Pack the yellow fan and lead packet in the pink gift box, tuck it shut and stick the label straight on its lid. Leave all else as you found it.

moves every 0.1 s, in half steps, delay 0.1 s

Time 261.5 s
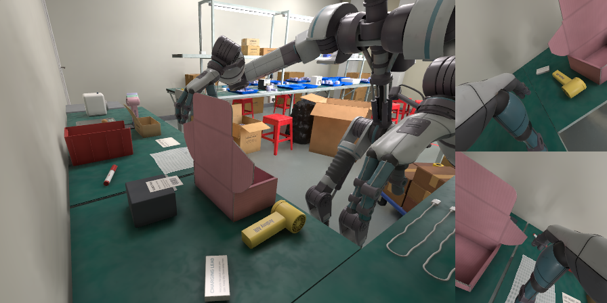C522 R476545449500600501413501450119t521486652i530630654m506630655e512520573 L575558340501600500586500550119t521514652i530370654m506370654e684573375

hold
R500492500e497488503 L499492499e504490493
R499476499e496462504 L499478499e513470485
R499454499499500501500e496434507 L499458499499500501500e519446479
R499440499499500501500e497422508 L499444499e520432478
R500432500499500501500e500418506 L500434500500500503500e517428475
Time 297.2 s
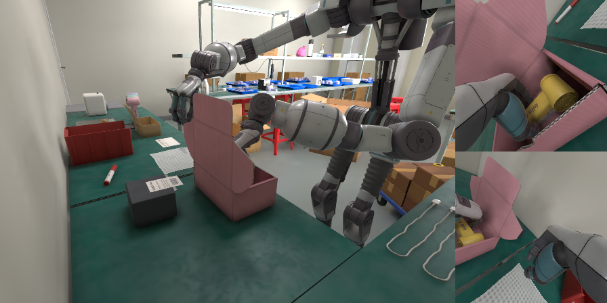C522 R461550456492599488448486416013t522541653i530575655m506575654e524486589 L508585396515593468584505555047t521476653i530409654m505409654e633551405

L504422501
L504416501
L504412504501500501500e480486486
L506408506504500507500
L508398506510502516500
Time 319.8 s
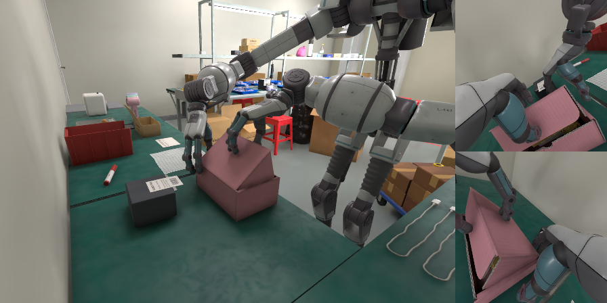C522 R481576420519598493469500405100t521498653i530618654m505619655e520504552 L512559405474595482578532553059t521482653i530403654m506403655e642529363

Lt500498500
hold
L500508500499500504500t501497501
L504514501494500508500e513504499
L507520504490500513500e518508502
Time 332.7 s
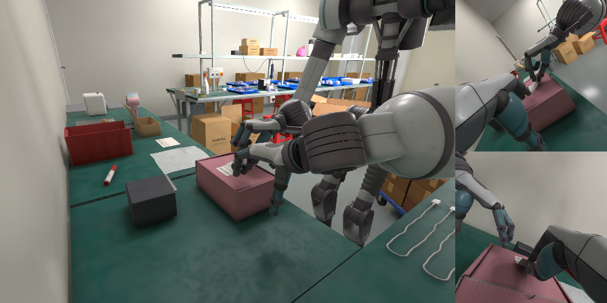C522 R511566405450580466425441471000t521548653i525566655m508554588e590559542 L519571367480595523552531421117t521511653i530373654m505373655e649510345

L487504521
L473508541e477506508
L462510559e469508514
L461512557
L468516550
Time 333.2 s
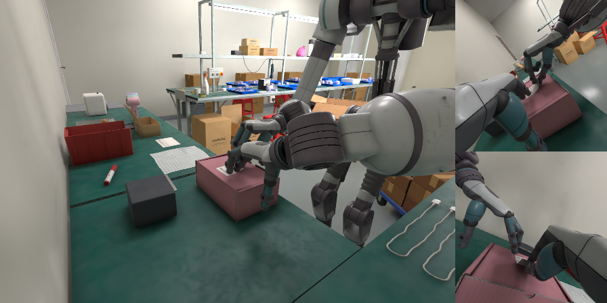C522 R511566405450580466425441471000t521548653i525566655m508554588e590559542 L512573377480595524552531420117t521511653i530373654m505373655e643512347

L480526534
L491526517
L496522507
hold
hold
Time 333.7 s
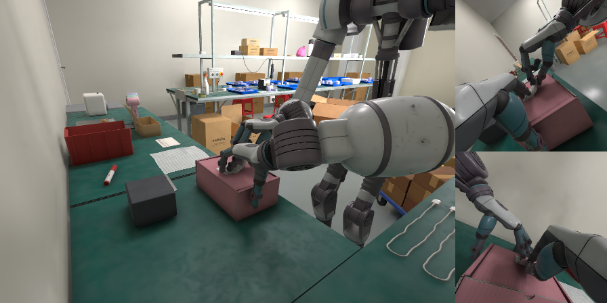C522 R511566405450580466425441471000t521548653i525566655m508554588e590559542 L510577382479594525552532421119t521511653i530373654m505370654e640515351

L500514500m501504501
Lm501505501
hold
Rt500501500i500499500 Lm500506501
Rt500499500i500501500
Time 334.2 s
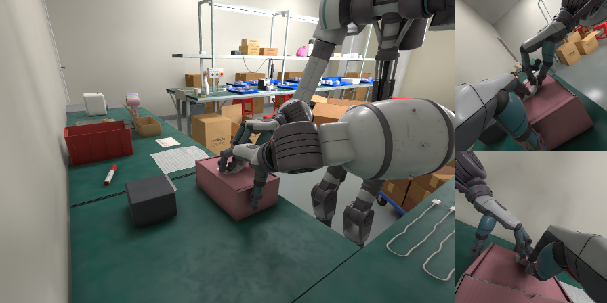C522 R511566405450580466425441471000t521548653i525566655m508554588e590559542 L509577381478594525552533421119t521511653i530372654m506370654e640516351

Lm500507502
Rt500499500i500501500 Li500501500
Rt500498500i500502500 Lm501508502
Rt500496500i499504500
Rt500492500i499507500m500500502 Lm501509502
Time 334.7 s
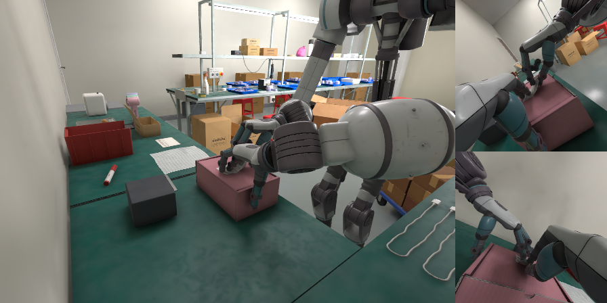C522 R511566405450580466425441471000t521546653i525569655m508554588e590559542 L509577382478594525552534421119t521511653i530373654m506370654e640516351

Rt501491500i499507500m500500503
Rt501492500m500500504
Rt501497500 Lm500509502
Rt500501500
R499500501t500503500 Lm500510502
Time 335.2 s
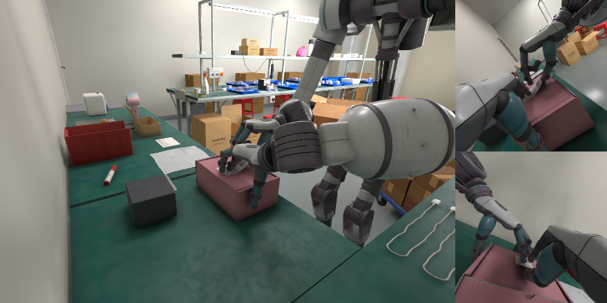C522 R511566405450580466425441471007t522538653i524576655m508554592e590559542 L509577382478594525552534421118t521511653i530373654m506371654e640516351

R508500506504500493500m500500501 Li501501501
R517498512509500489500 Lm500510502
R527492519513500482500
R534492523514500478500e490496504 Lm500511502
R524492516510500485500 Li500501500
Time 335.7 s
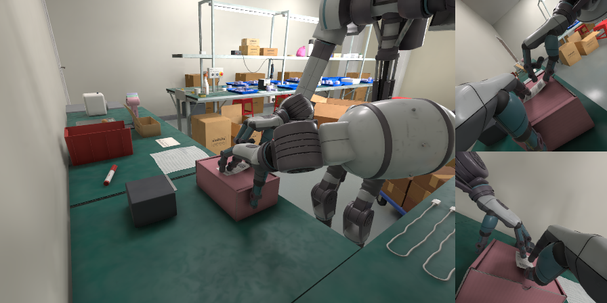C522 R516565409458586471420450468004t522540653i524576655m508554593e590559542 L509576382478594526552534421118t521511653i530373655m506371655e640516351

R508498506 Lm500511501
hold
R499502499501500499500
Li499501500
Li499502500
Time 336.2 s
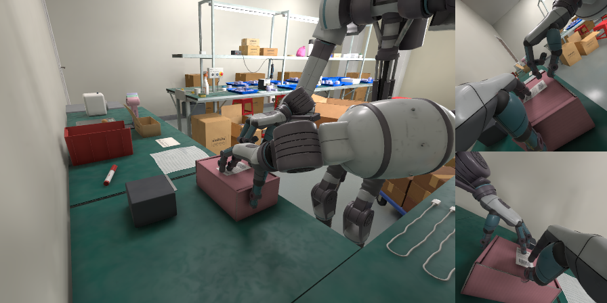C522 R519565410462589474418455466004t522540653i524576655m508554593e589558543 L509576382478594526552534421117t521511653i530374654m506372654e640516351

R497498500t500499500i500502500 L503512500490500493500i499503501
R494480506503500494500t500495500i499505500 L504494504478498483500i500503501m501511501
R487460515507498490500t500492500i499508500 L505476511462498473500i500504501
R466454536509492489500t500490500i498510500 L508470517455498468500i500504501
R441464557510484490500t500489500i499511500e424468554 L510478519457498470500i500500501e454430472
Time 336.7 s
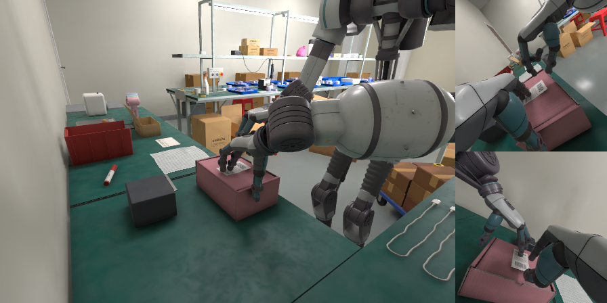C522 R517560412466591477416459464013t521534653i523582655m508554593e586558542 L510572383488599510555515418113t521511653i529377655m506377655e638510348

R420474575510478493500t500489500i499511500e408452586 L511486514462500473500i500496499m501505501
R408480583509474497500t500488500i499511500e407438605 L511494506469500477500i501495499m501503502
R404484585507472499500t500488500i499511500e411426615 L506500489480500483500m501501502
R404482585507472499500t500491500i499509500 L498506477489500489500i500499500m502500502
R410484576506474497500 L489510494493500493500m501501501
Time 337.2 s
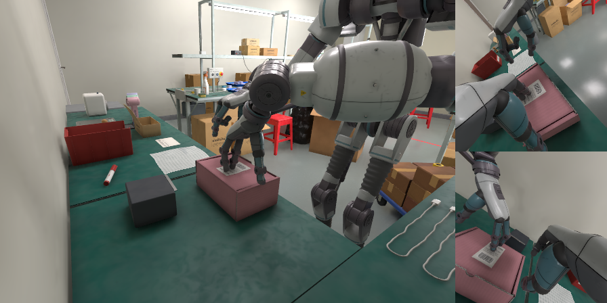C522 R497554433473594479425466444040t521516653i521600655m508554593e565545563 L512567384504599486556486419117t521511653i530373654m507375655e629497344

R423486564506478497500 L481514518494500494500
R451494539t500499500 L484514529m498501500
L495512521m498494500
R499504501499498499500 L518512502m498488500
L538512485m499485500
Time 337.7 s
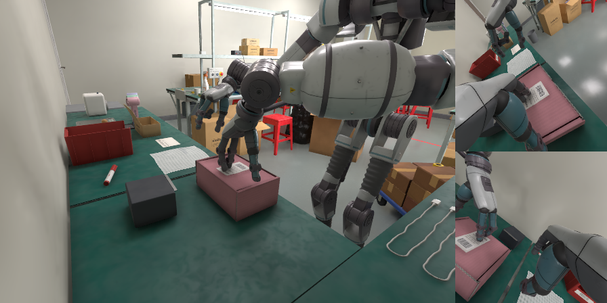C522 R484552444478595479432469434045t521513653i521603655m508554593e554530579 L510567387505599484556484419113t521511653i530373654m505382655e626497345

L546514481m500486500
L540514492m501492500
L521514516m503497501
L505514540m503501501
L499516548m504502501
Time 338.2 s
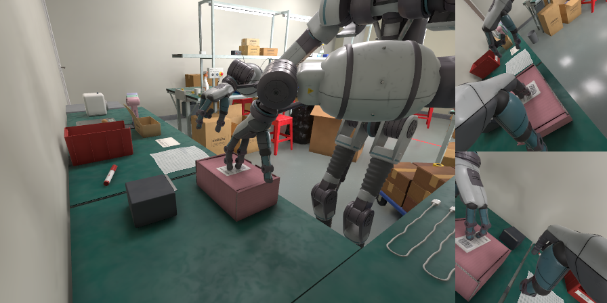C522 R484552444478595478432469434045t521513653i521603655m508554593e554530580 L516567386504599485557485419119t521511653i530373654m503369654e632498342

L505516543
L521516513m504497500
L537514486m505495500
L546514470m505495500e530490482
L543510467e529486481
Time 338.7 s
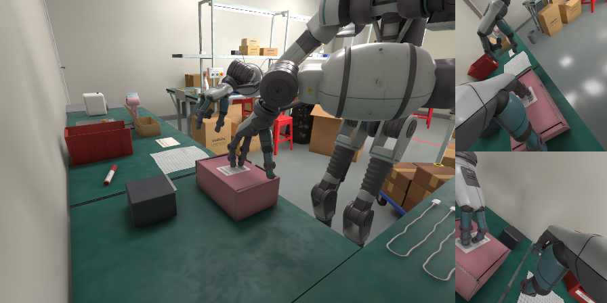C522 R484552444478595478432469434045t521513653i521603655m508554593e554530580 L520568390504599485557485419119t521511653i530373654m506362652e636498341

L533494471m504510503
L520478475m501511503
R499500499 L519460462500502497500m499509502
L526450441504500501500m497503500
L539452423510500504500m497500499
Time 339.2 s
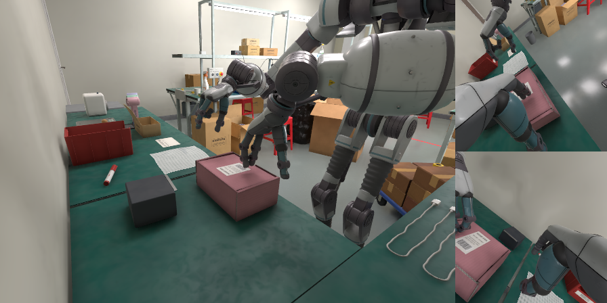C522 R484552444478595478432469434045t521513653i521603655m508554593e553530580 L527561380504599485556485419117t521511653i530373654m508374656e644493336

L545454412511500506500
L545454406511500506500e568470473
L544456407511500506500e564468477
L538458416511500506500e555474482
L532466430510502504500e544480488
